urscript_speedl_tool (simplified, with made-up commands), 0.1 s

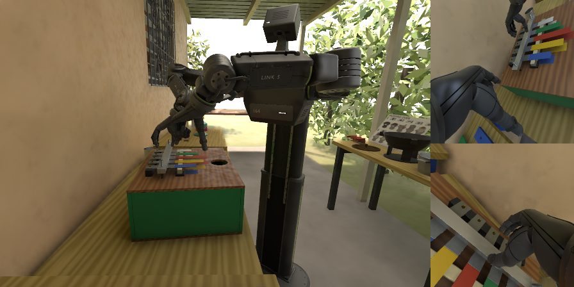R -203 220 819, 0 100 0, -99 0 -17, 47, tips 13 9 104, 17 69 105, 4 69 105, -11 70 103, -23 72 92. L -67 143 538, 0 100 0, 83 0 -56, 60, tips 13 11 103, 13 -87 104, 5 -37 63, -8 -34 55, -18 -32 50. Base. Camera 1318, 0 25 97, 100 -2 0

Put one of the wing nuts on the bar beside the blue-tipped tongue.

right: speedl(in_tool([0.000, 0.000, 0.000, 0.00, 0.00, 0.00]), a=5)
right: rq_move(101)
right: set_thumb([-0.001, -0.031, 0.010])
right: set_index([0.000, 0.035, 0.010])
right: set_middle([0.000, -0.062, -0.020])
right: set_ring([0.000, -0.014, -0.009])
right: set_little([0.000, 0.000, 0.000])
left: speedl(in_tool([0.000, 0.000, 0.000, 0.00, 0.00, 0.00]), a=5)
left: rq_move(65)
left: set_thumb([0.000, 0.000, 0.000])
left: set_index([0.000, 0.000, 0.000])
left: set_middle([0.000, 0.000, 0.000])
left: set_ring([0.000, 0.000, 0.000])
left: set_little([0.000, 0.000, 0.000])
set_base([0.000, 0.000, 0.00])
